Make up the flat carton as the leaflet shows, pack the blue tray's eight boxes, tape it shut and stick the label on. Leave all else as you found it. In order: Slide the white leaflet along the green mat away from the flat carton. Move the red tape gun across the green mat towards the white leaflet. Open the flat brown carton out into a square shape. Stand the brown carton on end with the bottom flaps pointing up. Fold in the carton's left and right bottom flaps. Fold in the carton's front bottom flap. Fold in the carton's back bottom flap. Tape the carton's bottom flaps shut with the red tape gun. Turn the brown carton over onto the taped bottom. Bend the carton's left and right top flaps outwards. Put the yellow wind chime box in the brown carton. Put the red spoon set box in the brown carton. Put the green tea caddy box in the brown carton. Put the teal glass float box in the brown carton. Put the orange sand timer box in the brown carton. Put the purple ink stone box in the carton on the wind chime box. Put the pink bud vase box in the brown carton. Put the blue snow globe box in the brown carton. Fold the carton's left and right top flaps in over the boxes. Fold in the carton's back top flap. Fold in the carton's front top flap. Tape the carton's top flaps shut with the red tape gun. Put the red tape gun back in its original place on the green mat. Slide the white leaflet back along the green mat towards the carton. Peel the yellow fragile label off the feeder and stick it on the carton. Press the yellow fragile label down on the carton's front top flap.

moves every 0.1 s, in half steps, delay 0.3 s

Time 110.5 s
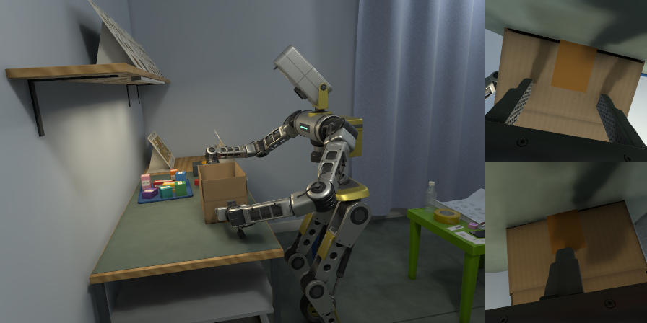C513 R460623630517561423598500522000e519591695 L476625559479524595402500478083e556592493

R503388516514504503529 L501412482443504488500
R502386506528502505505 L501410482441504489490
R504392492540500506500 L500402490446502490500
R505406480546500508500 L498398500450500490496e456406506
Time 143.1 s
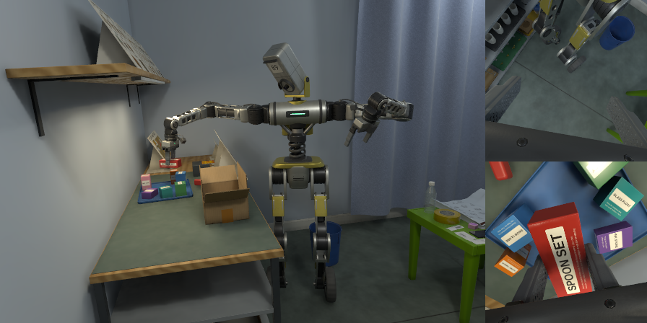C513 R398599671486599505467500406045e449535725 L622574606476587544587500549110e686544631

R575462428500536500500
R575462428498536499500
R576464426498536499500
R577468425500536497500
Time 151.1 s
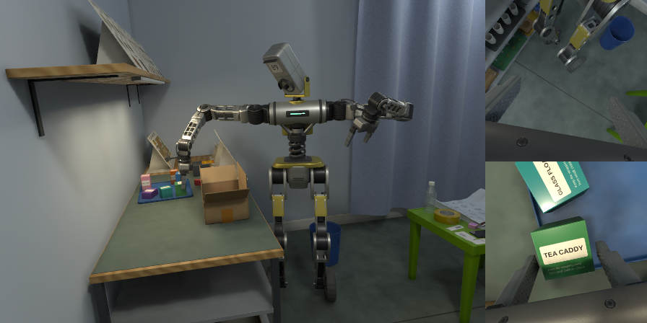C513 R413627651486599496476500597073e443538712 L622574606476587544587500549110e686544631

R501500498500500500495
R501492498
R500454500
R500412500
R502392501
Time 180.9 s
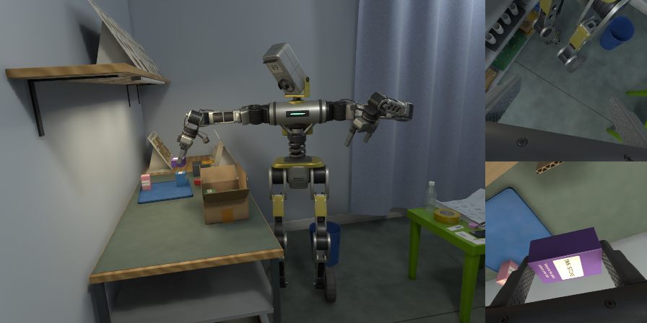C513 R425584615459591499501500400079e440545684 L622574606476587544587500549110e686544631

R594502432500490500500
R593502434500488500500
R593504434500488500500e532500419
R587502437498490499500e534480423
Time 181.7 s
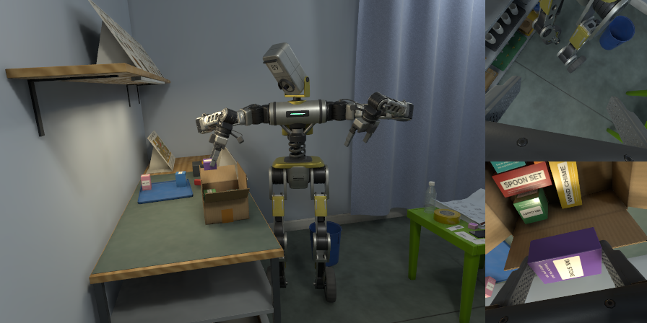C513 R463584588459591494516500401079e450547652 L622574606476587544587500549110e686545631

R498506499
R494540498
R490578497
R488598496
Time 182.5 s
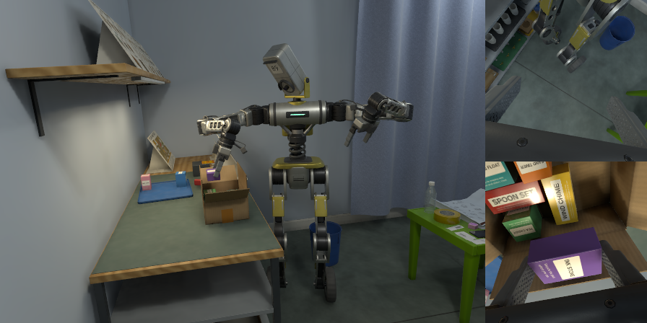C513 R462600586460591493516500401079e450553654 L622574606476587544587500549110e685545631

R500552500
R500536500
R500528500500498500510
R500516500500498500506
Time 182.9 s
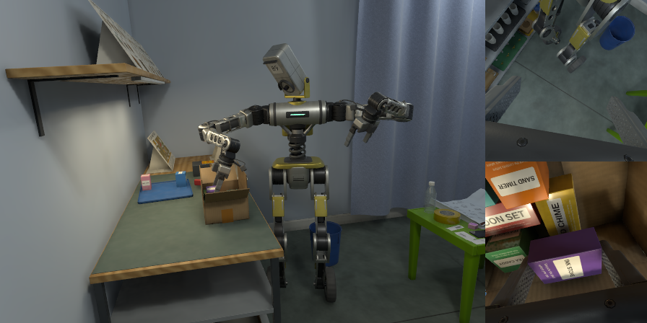C513 R461617586460591493516500401079e451559654 L622574606476587544587500549110e685545631

hold
hold
R502492501
R502454501
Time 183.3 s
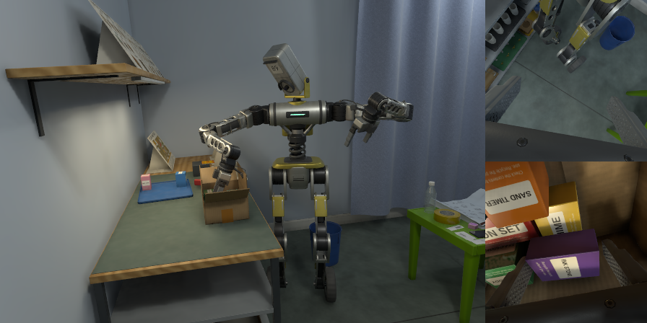C513 R461622586460591493517500401085e452561654 L622574606476587544587500549110e685545631

R504412501e493462500
R508390503
R511388505
R509392509502502501500
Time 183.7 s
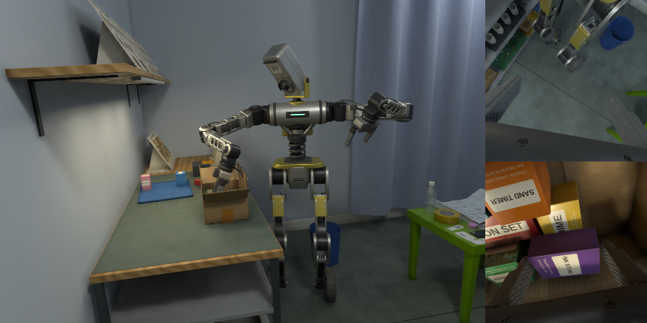C513 R461616586460591493517500401085e451557654 L622574606476587544587500549110e685545631

R503400512500504500496
R481432533497524493500
R453466558495546486495
R433488572494558481500
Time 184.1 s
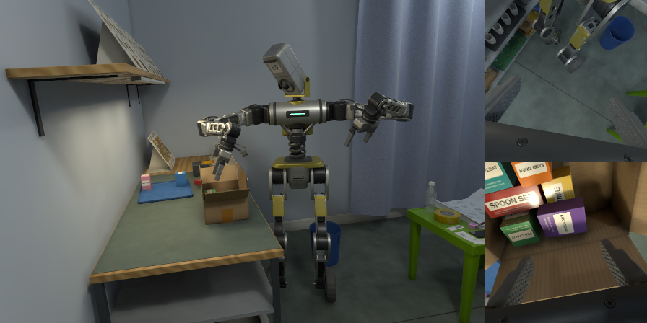C513 R463593587460591493516500401085e450549654 L622574606476587544587500549110e686544631

R426498578494562481495
R424502578492564480500
R424502578492566480496
R424502578492566480500
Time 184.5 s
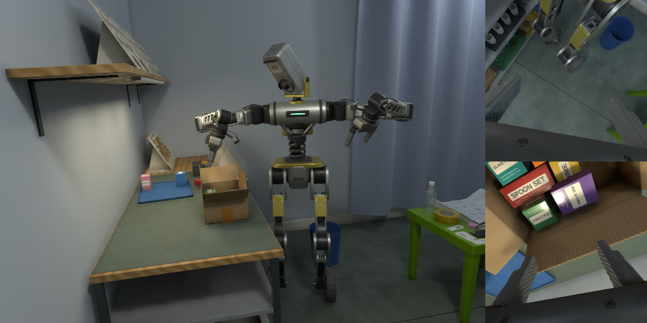C513 R452586599469595501483496402071e444547667 L622574606476587544587500549110e686544631

R425504576492564480500
R424508574487562488500
R423514572482562497500
R419518570479562505500
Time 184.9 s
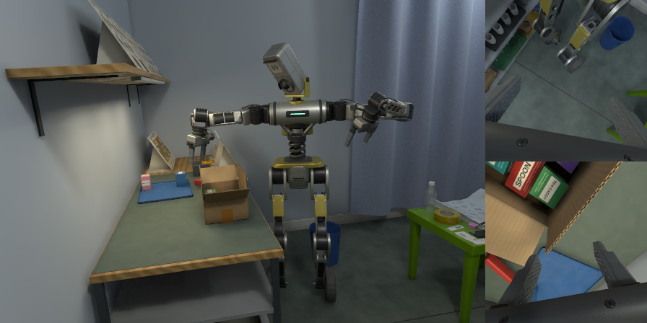C513 R436586616486599507439497421067e440545685 L622574606475587544587500549110e686544631

R418522569478562506500
R417522570477562508500e517478582
R418522572477562508500e520482571
R417522570476562510500e521484562
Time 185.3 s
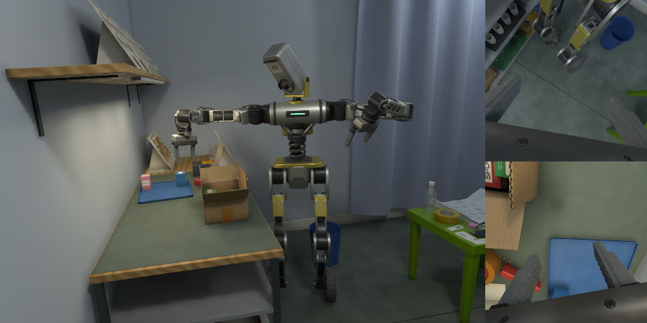C513 R419589631490599499410490458067e441539704 L622574606475587544587500549110e686544631

R417524570477560508500e520488551
R417522570477560508500
R415522572477562508500
R417522573476562510500
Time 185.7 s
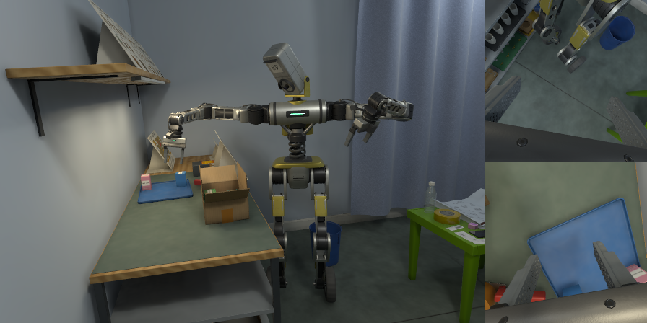C513 R401594646481597488402482505067e445536717 L622574606476587544587500549110e686544631

R417522573476562510500
R417520573477562508500
R416520575477562508500
R416522575477562508500
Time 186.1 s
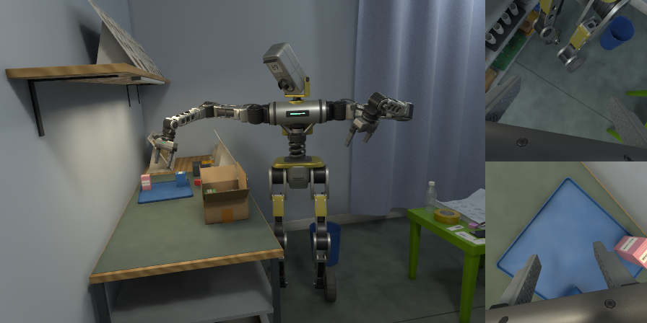C513 R383599661469593482416482551067e448535723 L622574606476587544587500549110e686544631

R416522575477562508500
R416522575477562508500
R424520571479558509500
R453512545488536506500
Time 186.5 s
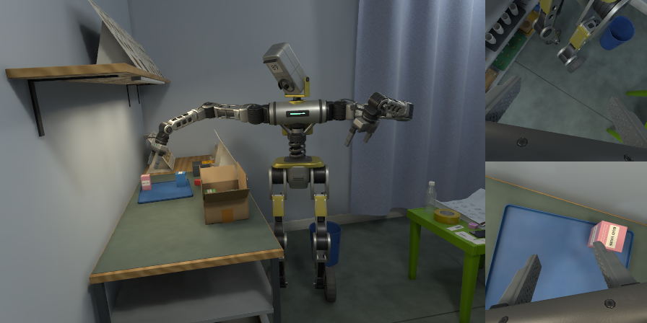C513 R365604677456589484449490585067e448537722 L622574606475587544587500549110e686544631

R482504514496512502500
hold
hold
hold
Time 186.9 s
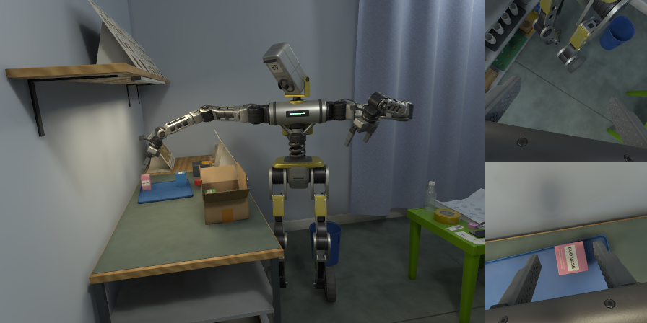C513 R352607689448585489480500598067e445540718 L622574606476587544587500549110e686544631

hold
R501500498
hold
R503500500
hold
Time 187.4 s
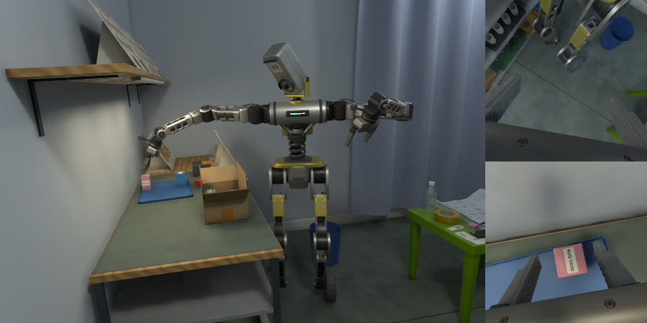C513 R352607688448585489480500598067e445540718 L622574606476587544587500549110e686544631

R500500500
hold
R500516500
R500546500
R498564499
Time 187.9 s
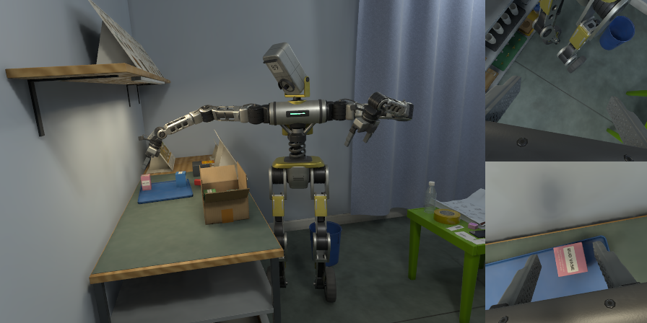C513 R352607688448585489480500598067e446540718 L622574606476587544587500549110e686544631

R498560499
R500548500
R502542501
R500530500
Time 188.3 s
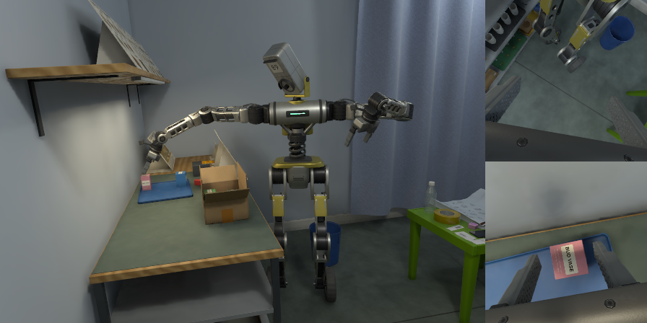C513 R352617688448585489480500598067e444543714 L622574606476587544587500549110e686544631

hold
R500502500
hold
R502500501500500500477
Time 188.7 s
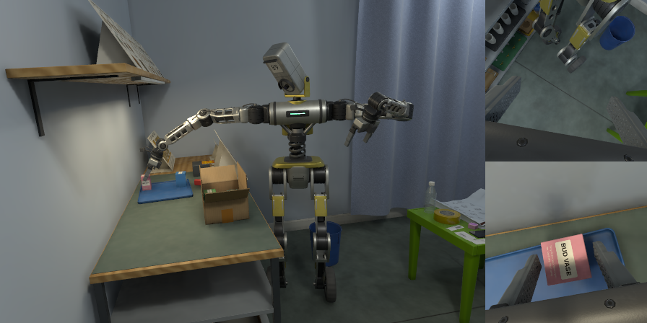C513 R352624688448585489480500598067e443545710 L622574606476587544587500549110e686544631

hold
hold
R500500500500502500495
R500478500e506500519
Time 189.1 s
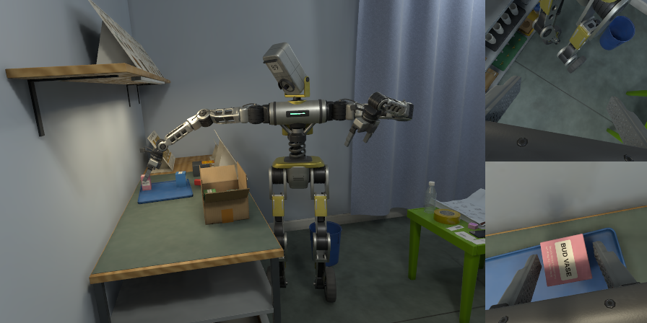C513 R352624688448585489480500598047e443545710 L622574606476587544587500549110e686544631

R501436498500500500500e514488542
R500402500
R503388500
R513402485500494500500
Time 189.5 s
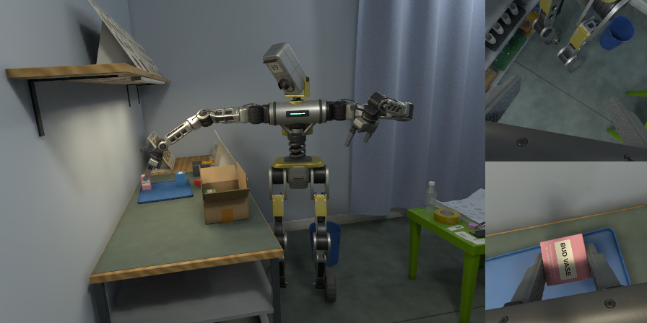C513 R352621688448585490480500598047e444544714 L622574606476587544587500549110e686544631

R537428460500484500500
R557452435499476502500
R571466423499472502500
R577472418500470500500
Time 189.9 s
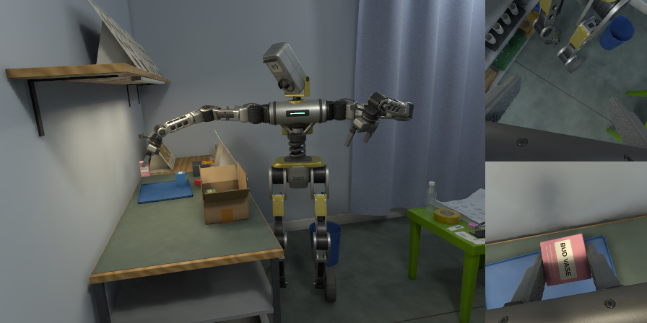C513 R354600686448585488477500597047e448538723 L622574606476587544587500549110e686544631

R578474416498470499500
R578474416498470499500
R578476416500470500500
R580476417501470498500e502500501
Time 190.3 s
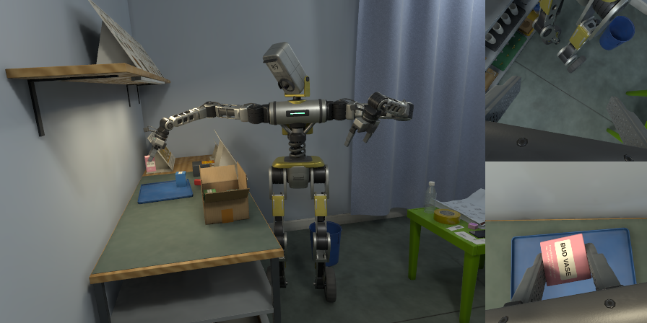C513 R370593670451584478458499591047e451534729 L622574606476587544587500549110e686544631

R580474417500470497500e496506495
R579472419498470499500e493508490
R577472418500470500500
R579474419500470500500
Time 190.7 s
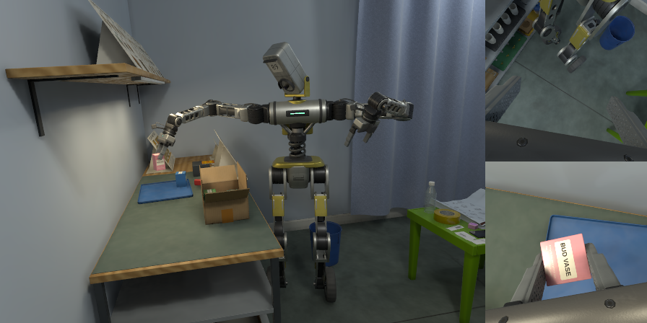C513 R387587653457585468439499579047e452534729 L622574606476587544587500549110e686544631

R580474417500470500500
R579474419500470500500
R579474419500470500500
R580474420498470499500
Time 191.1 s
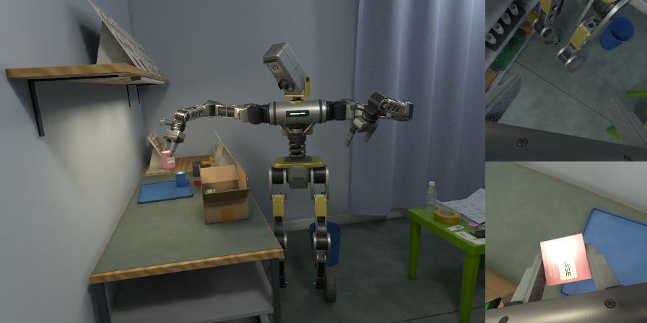C513 R404581636465585460423499564047e449535724 L622574606476587544587500549110e686544631

R580472420498470499500
R580474420500470500500
R580480420500470500500
R580488420500470500500
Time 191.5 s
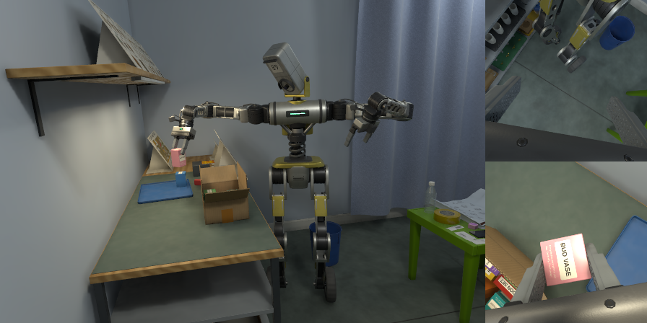C513 R421576619475585453411500546047e444537714 L622574606476587544587500549110e686544631

R582496418500470500500
R582500418500470500500
R582502418498470499500
R583502420498470499500
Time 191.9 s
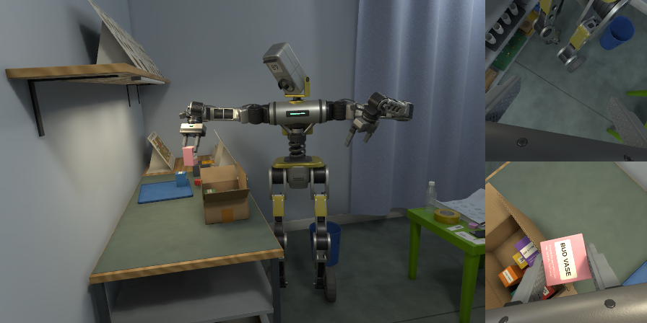C513 R438572602486585449403499525047e440541698 L622574606476587544587500549110e686544631

R583502420500470500500
R583500420500470500500e513510408
R582500421500470500500
R566500437499476502500
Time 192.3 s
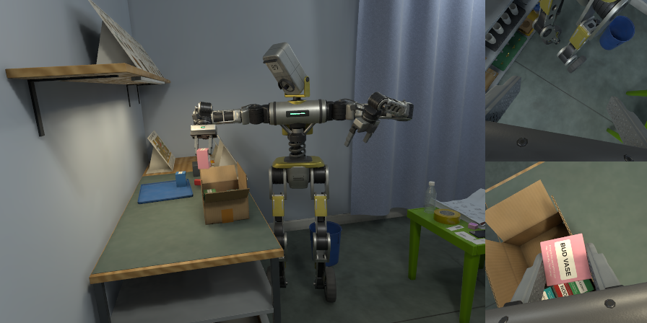C513 R456573585498585447400500503047e441545679 L622574606476587544587500549110e686544631

R534502467500488500500
R509498491
R499498502498500499500
hold
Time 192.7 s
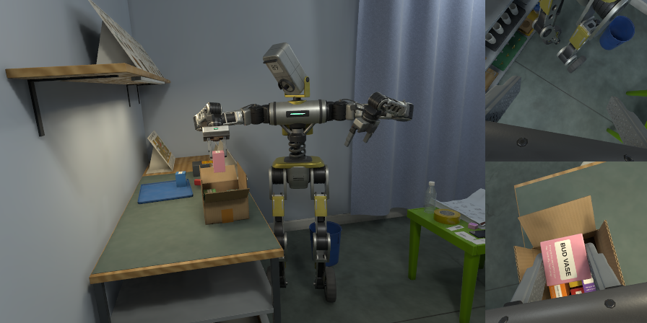C513 R472573570508585448401499484047e445547664 L622574606476587544587500549110e686544631

hold
hold
hold
R499500502
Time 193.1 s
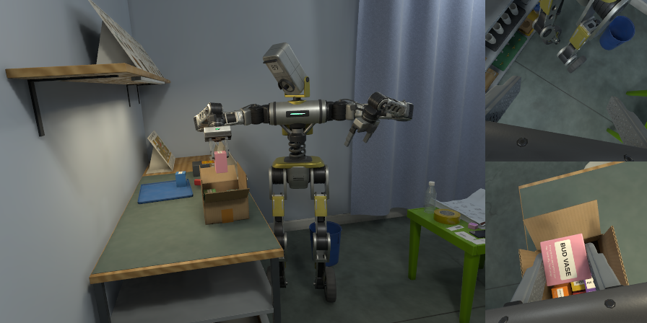C513 R472573570508585447401500484047e445547664 L622574606476587544587500549110e686544631

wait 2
R500542497
R499586492
R497610488
R497604488
R499600492
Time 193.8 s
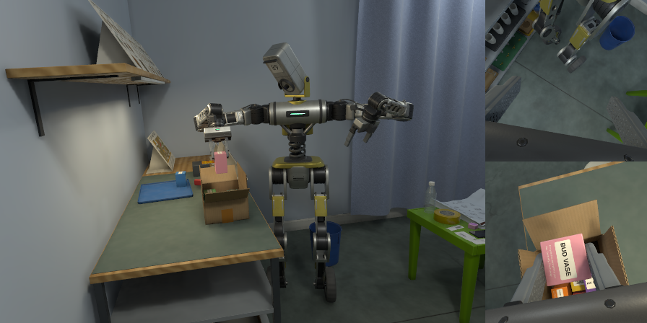C513 R472579570508585448401500484047e444549665 L622574606476587544587500549110e686544631

R499596494
R500590497e505522496
R500584500e505520496
R500570500e506520495
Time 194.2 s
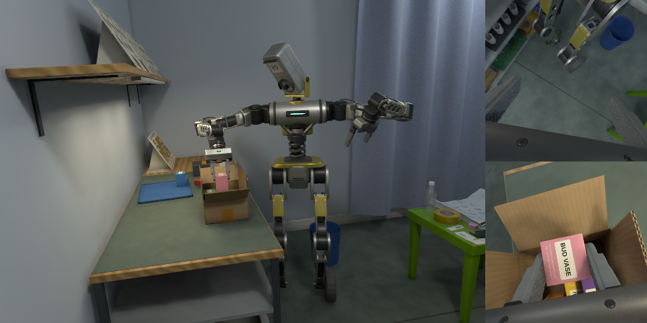C513 R471601567509585448401500484047e446556665 L622574606476587544587500549110e686544631

R500558503
R500542500
R499532502500500500510
R500516500500500500506
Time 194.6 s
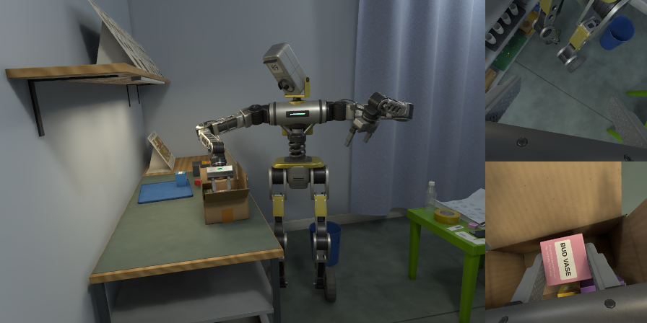C513 R471618567509585448401500484047e447560664 L622574606476587544587500549110e686544631

hold
hold
R500494500
R502454501
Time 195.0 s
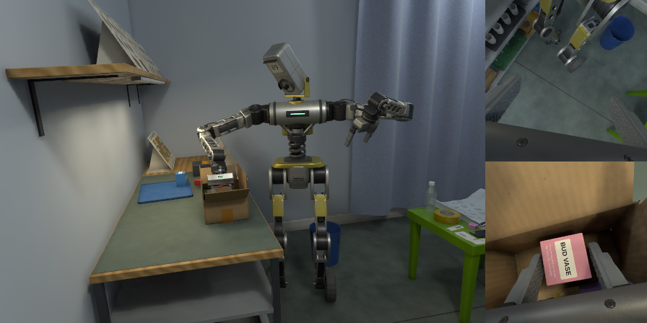C513 R471624567509585447401500484053e447562664 L622574606476587544587500549110e686544631

R500408503
R500384507
R500384510
R501386513
